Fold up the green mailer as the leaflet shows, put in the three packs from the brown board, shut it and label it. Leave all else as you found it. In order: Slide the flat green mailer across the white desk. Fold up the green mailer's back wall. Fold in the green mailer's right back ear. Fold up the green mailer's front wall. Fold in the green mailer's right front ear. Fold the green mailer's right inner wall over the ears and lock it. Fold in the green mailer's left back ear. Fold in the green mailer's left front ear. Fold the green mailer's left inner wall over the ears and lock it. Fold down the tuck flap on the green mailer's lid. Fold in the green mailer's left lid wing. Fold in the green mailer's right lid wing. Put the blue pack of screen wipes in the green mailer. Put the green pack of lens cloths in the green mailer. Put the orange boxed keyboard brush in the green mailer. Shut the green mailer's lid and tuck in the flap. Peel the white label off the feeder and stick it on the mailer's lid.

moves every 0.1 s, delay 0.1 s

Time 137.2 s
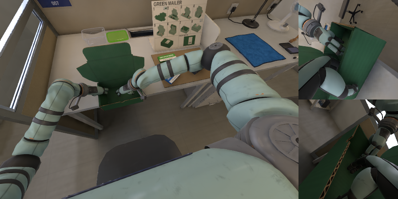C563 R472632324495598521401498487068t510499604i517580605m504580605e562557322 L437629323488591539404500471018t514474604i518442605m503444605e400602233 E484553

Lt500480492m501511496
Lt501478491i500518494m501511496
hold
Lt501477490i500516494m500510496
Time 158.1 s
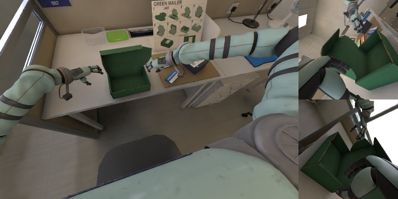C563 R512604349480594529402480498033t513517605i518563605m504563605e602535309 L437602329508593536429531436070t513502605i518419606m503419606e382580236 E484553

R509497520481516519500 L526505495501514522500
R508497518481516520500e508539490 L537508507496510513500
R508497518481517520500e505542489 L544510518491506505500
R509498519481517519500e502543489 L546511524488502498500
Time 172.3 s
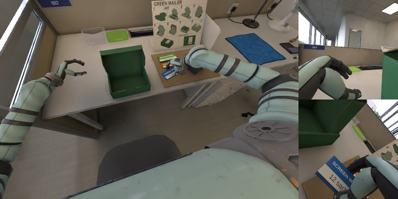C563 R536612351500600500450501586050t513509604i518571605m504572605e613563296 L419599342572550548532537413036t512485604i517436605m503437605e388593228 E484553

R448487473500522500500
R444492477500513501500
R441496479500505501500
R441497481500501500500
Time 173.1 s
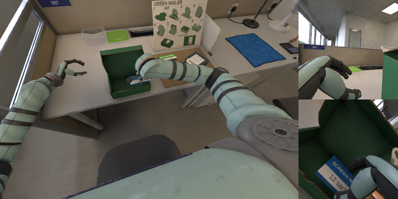C563 R490609336500600500470500595050t513509604i518571605m504572605e574576313 L419599342572550548532537413036t512485604i517436605m503437605e389593228 E484553

R465515516
R479525513
R491532508
R498534504
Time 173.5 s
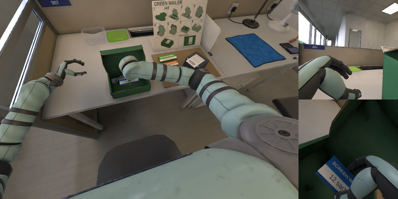C563 R476620341501600500470501595050t513509604i518571605m504572605e558581313 L419600342572550548532537413036t512485604i517436605m503437605e389593228 E484553

R501531501
R503524500
R503515500
R502506500
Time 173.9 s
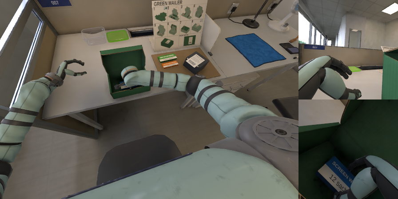C563 R475630342500600500470500595050t513509604i518571605m504572605e557585310 L419599342572550548532537413036t512485604i517436605m503437605e389593228 E484553

hold
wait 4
R502499500
hold
hold
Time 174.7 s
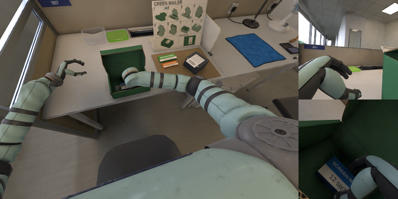C563 R476631342500600500470500595050t513509604i518571605m504572605e558586310 L419599342572550548532537413036t512485604i517436605m503437605e389593228 E484553

R501498499t500516498i499490499m500494499
Rt500507500i500496500m500497500
Rt500499500i500501500m500501500
hold
Rt500499500i500502500m500502500
Rt500498500i500502500m500502500
Rt500496500i500504500m500504500
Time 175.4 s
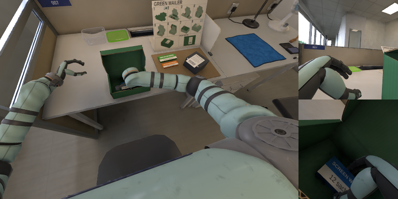C563 R476632342500600500470500595054t513507604i518573605m504573605e558586310 L419599342572550548532537413036t512485604i517436605m503437605e389593228 E484553

Rt500490500i500508500m500509500
Rt500492500m500506500
Ri500504500
R501498499
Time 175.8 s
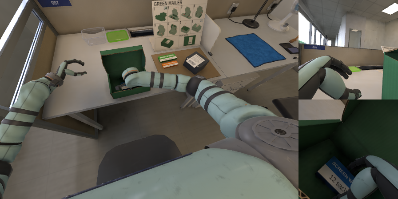C563 R476631342500600500470500595069t512499605i518580605m504581605e558586310 L419599342572550548532537413036t512485604i517436605m503437605e389593228 E484553

R501489499
R502476498e500490507
R504465496
R507460493
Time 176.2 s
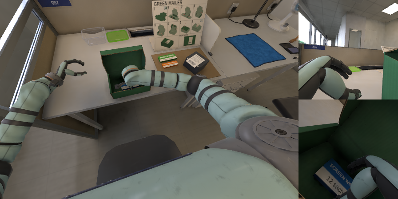C563 R476625342500600500470500595071t512497604i518581605m504581605e559582312 L419599342572550548532537413036t512485604i517436605m503437605e389593228 E484553

R520462487
R537469481
R552480487
R562491500
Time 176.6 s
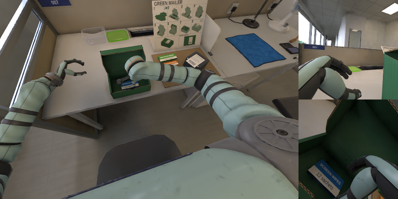C563 R485611337499600500470499595071t512497604i518581605m504581605e567579313 L419599342573550548532537413036t512485604i517436605m503437605e389593228 E484553

R565497512499499499500
R563499521
R552499535
R538499549500499500500e522483494
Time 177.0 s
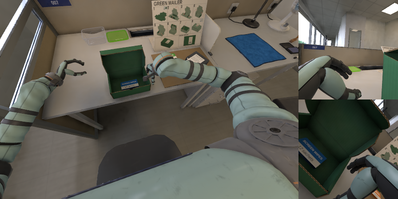C563 R514609344500600500468500595071t512497604i518581605m504581605e596572306 L419599342572550548532537413036t512485604i517436605m503437605e388593228 E484553

R530500558
R526500561
R525499562501499499500
R525499562
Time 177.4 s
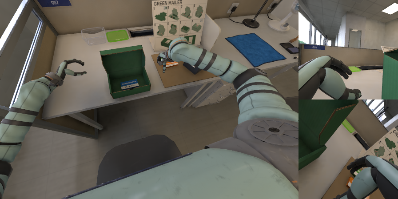C563 R527610369500600499467501594071t512497604i518581605m504581605e597568307 L419599342572550548532537413036t512485604i517436605m503437605e388593228 E484553

R524499561
R523499560501500500500
R521501556501499500500
R519504550
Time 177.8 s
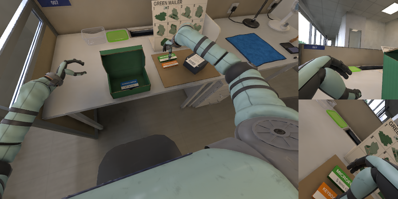C563 R536610393500600499466501594071t512497604i518581605m504581605e588566312 L419599342572550548532537413036t512485604i517436605m503437605e388593228 E484553

R512510532
R505517512
R501513502
hold
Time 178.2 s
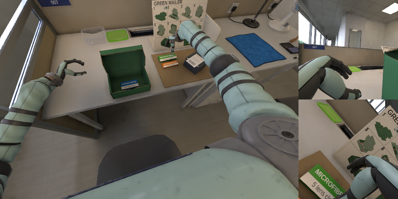C563 R542615408500600499465501594071t512497604i518581605m504581605e574565317 L419599342572550548532537413036t512485604i517436605m503437605e388593228 E484553

R499500498501500500500
hold
hold
R500506498
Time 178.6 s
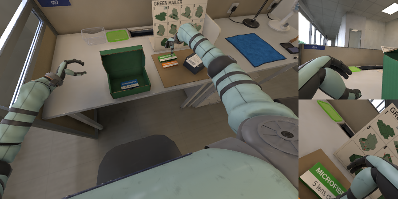C563 R541617409500600500465500594071t512497604i518581605m504581605e573566317 L419599342572550548532537413036t512485604i517436605m503437605e388593228 E484553

R500516498
R500522498
R500522498
R500518498
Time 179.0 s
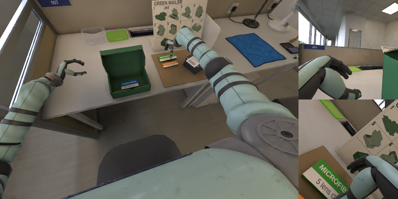C563 R541625409500600500465500594071t512497604i518581605m504581605e569569317 L419599342572550548532537413036t512485604i517436605m503437605e388593228 E484553

R500513498
R500507497
hold
hold
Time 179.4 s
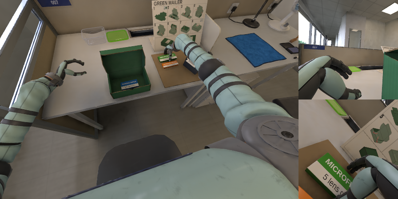C563 R541630409500600500465500594071t512497604i518581605m504581605e566570317 L419599342572550548532537413036t512485604i517436605m503437605e388593228 E484553

hold
R500498498
Rt500504500i500496500m500496500
Rt500505500i500495500m500495500
Rt500505500i500495500m500495500
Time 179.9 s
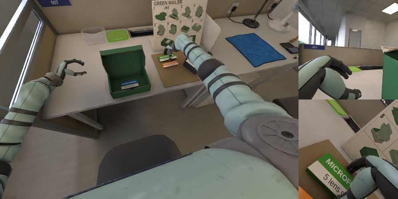C563 R541630409500600500465500594070t513498605i518580605m504580605e565570317 L419599342572550548532537413036t512485604i517436605m503437605e388593228 E484553

Rt500505500i500495500m500495500
Rt500505500i500495500m500495500
Rt500505500i500495500m500495500
Rt500505500i500495500m500495500
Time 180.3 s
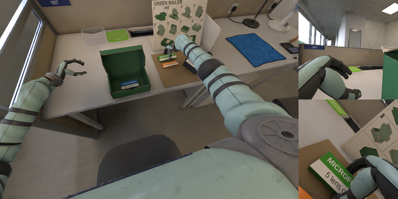C563 R541630409500600500465500594055t513505605i518573605m504573605e565570317 L419599342572550548532537413036t512485604i517436605m503437605e388593228 E484553

Rt500501500i500495500m500495500
Rt500503500i500498500m500499500
Rt500511500i500495500m500498500
Rt501518498i500492499m500497499
Rt501518498i500491499m500496499
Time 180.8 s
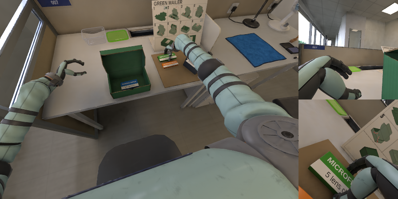C563 R541630409500600500465500594052t513506605i518570605m504571605e565570317 L419599342572550548532537413036t512485604i517436605m503437605e388593228 E484553

Rt501518498i499489499m500493499
Ri499487499m500492499
R500493497t501516498
R501482497i500488499
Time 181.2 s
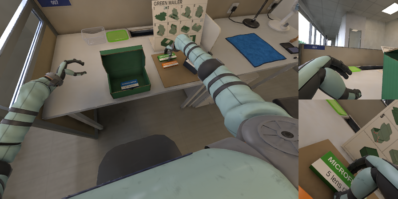C563 R541630409500600500465500594049t513508604i518570605m504571605e566570317 L419599342572550548532537413036t512485604i517436605m503437605e388593228 E484553

R500471494
R498464483
R495466468
R491477451500501501500e549498482
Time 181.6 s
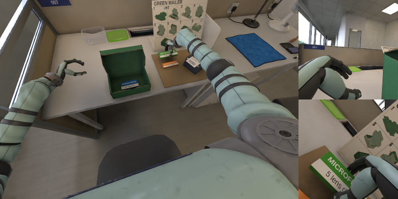C563 R541620406500600500465500594049t513508604i518570605m504570605e576569316 L419599342572550548532537413036t512485604i517436605m503437605e388593228 E484553

R489486440
R488490435499501500500
R488491435498502500500
R487491436
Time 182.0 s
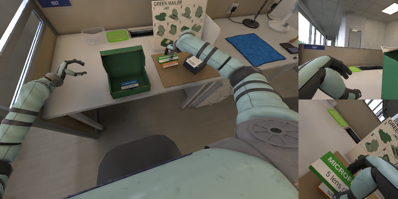C563 R536613382500600502467498594049t513508604i518570605m504570605e597568307 L419599342572550548532537413036t512485604i517436605m503437605e388593228 E484553

R485491436498501501500
R481491439
R473493445499501500500
R460495457
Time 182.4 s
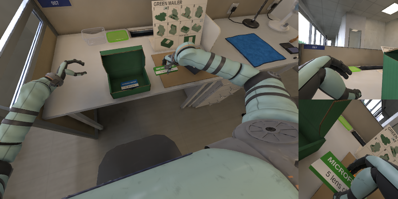C563 R530609355500600501469499595049t513508604i518570605m504570605e606567301 L419599342572550548532537413036t512485604i517436605m503437605e388593228 E484553

R449497469
R443498477
R441498482499500500500
R442498485
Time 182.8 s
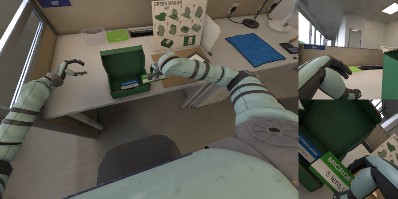C563 R510609340500600501470499595049t513508604i518570605m504570605e591573308 L419600342572550548532537413036t512485604i517436605m503437605e388593228 E484553

R445501490
R450506501
R458511511
R470519514
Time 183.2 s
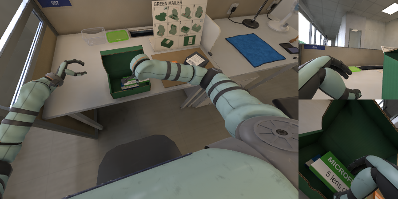C563 R483611338501600500470500595049t513508604i518570605m504570605e562578314 L419600342572550548532537413036t512485604i517436605m503437605e389593228 E484553

R482526512
R493530507
R500529503
R503523500e502507496
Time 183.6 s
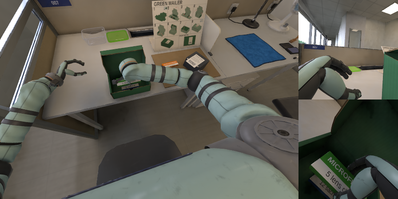C563 R476623342501600500470500595049t513508604i518570605m504570605e558583311 L419600342572550548532537413036t512485604i517436605m503437605e389593228 E484553

R502514500
R502506500
hold
hold
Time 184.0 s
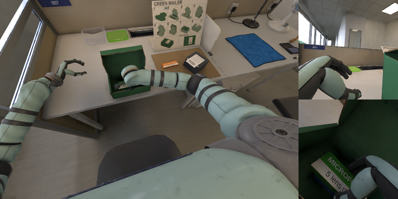C563 R476628342500600500470500595049t513508604i518570605m504570605e558584311 L419599342572550548532537413036t512485604i517436605m503437605e389593228 E484553

Rt500516498i500490499m500494499
Rt500507500i500495500m500497500
Rt500499500i500501500m500501500
Rt500499500
Rt500499500i500502500m500502500
Rt500498500i500502500m500502500
Rt500497500i500504500m500504500
Rt500494500i500507500m500506500
hold
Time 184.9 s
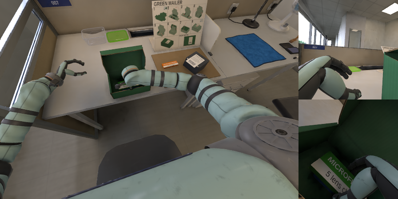C563 R476629342500600500470500595056t513504604i518573605m504573605e558584311 L419599342572550548532537413036t512485604i517436605m503437605e389593228 E484553

Rt500497500
hold
R501489499m500501500
R501476498
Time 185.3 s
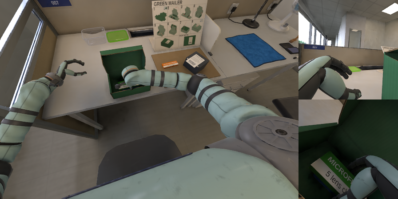C563 R476629342500600500470500595066t513500604i518579605m503578605e558584311 L419599342572550548532537413036t512485604i517436605m503437605e389593228 E484553

R506467493
R514462487
R529467485e526489505
R545476486
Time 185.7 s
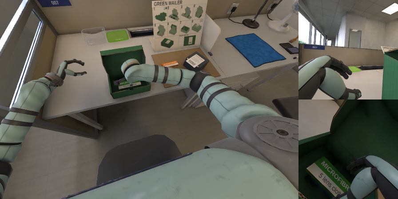C563 R479616339500600500470500595067t513500604i518579605m503579605e561581313 L419599342572550548532537413036t512485604i517436605m503437605e389593228 E484553

R557486494
R563494504499499499500
R562498515
R559499525499499499500
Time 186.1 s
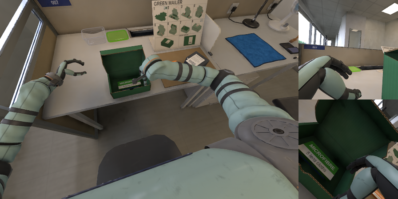C563 R501609337499600501469499595067t513500604i518579605m503579605e583576310 L419599342572550548532537413036t512485604i517436605m503437605e388593228 E484553

R551500536500499500500
R542500547500499500500
R536499553500499500500
R534499555
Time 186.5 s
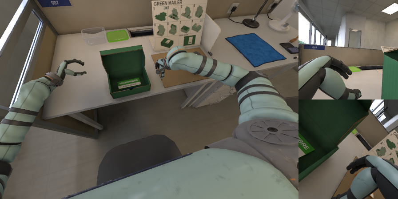C563 R523610353500600500467500595067t513500604i518579605m503579605e601569304 L419599342572550548532537413036t512485604i517436605m503437605e388593228 E484553

R534499555501499500500
R534500554
R531501550501499500500
R526504542
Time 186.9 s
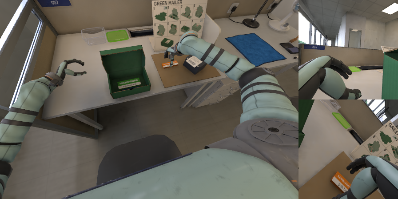C563 R538610378500600499466501594067t513500604i518579605m503579605e601566305 L419599342572550548532537413036t512485604i517436605m503437605e388593228 E484553

R517510527
R506516511501500499500
R501513502
hold
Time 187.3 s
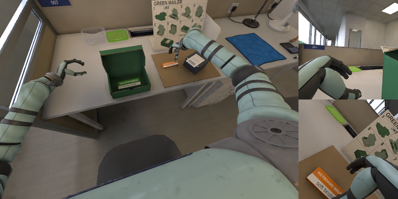C563 R546615391500600499465501594067t513500604i518579605m503579605e596568308 L419599342572550548532537413036t512485604i517436605m503437605e388593228 E484553

hold
hold
hold
R499499499
R499499498
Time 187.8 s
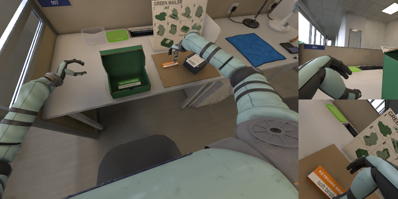C563 R545617391500600500465500594067t513500604i518579605m503579605e595568308 L419599342572550548532537413036t512485604i517436605m503437605e388593228 E484553

hold
hold
R500509499t500501500i500499500m500499500
R500519499t500503500i500498500
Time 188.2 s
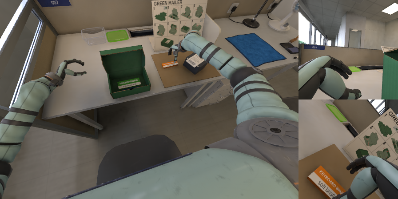C563 R545618391500600500465500594066t513500604i518579605m503579605e595569308 L419599342572550548532537413036t512485604i517436605m503437605e388593228 E484553

R499523499t500509501i499495501m500497500
R499521499t500503500i500498500m500499500
R500517499t500499500
R501513499
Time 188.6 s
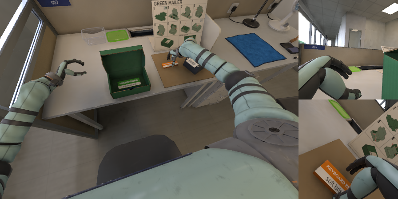C563 R545627391500600500465500594059t513505605i518575606m504577605e593573307 L419599342572550548532537413036t512485604i517436605m503437605e388593228 E484553

R500506498i500501500
hold
R500498499
hold
Rt500502500i500498500m500497500
Rt500504500i500496500m500495500
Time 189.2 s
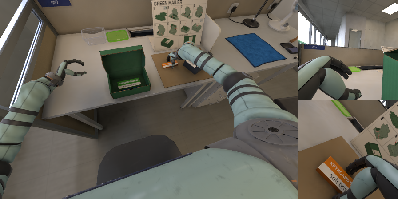C563 R545630391500600500465500594062t513502605i518576606m504577605e592575307 L419599342572550548532537413036t512485604i517436605m503437605e388593228 E484553

hold
Rt500504500i500496500m500495500
Rt500504500i500496500m500495500
Rt500504500i500496500m500495500
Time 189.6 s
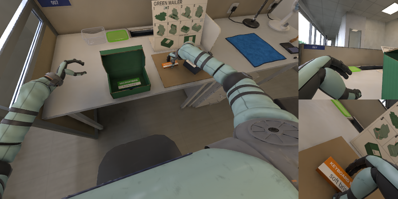C563 R545630391500600500465500594053t513506605i518572606m504571605e592575307 L419599342572550548532537413036t512485604i517436605m503437605e388593228 E484553

Rt500504500i500496500m500495500
Rt500504500i500495500m500495500
Rt500504500i500495500m500495500
Rt500504500i500495500m500495500
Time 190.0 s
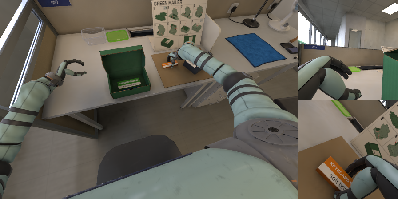C563 R545630391500600500465500594043t513511605i518567606m504565605e592575307 L419599342572550548532537413036t512485604i517436605m503437605e388593228 E484553

Rt500504500i500494500m500495500
Rt500499500i500494500m500499500
Rt500499500i500494500
Rt500507499i500497499m500497499
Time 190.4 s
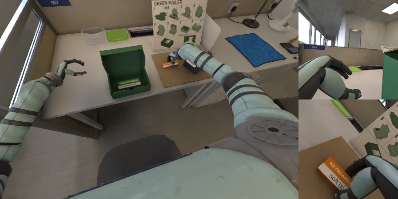C563 R545630391500600500465500594038t513511605i518561606m504562606e592575307 L419599342572550548532537413036t512485604i517436605m503437605e388593228 E484553

Rt501515498i500494499m500495499
Rt501520496i499492497m500494498
Rt501518497i499491498
Rt501518496i499489497m500492498
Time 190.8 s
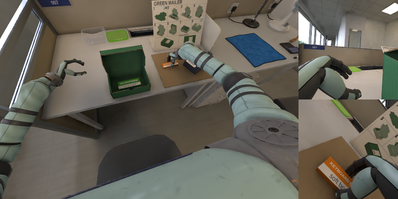C563 R545630391500600500465500594035t513514604i518561605m504561605e592575307 L419599342572550548532537413036t512485604i517436605m503437605e388593228 E484553

R500496499
R500484499
R499471496
R495464484
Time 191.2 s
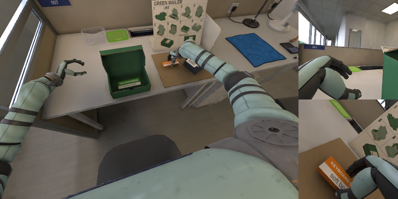C563 R545626390500600500465500594034t513514604i517561605m503561605e593574307 L419599342572550548532537413036t512485604i517436605m503437605e388593228 E484553

R490465470500501500500
R484473453500502500500
R479482441
R477486436499502500500
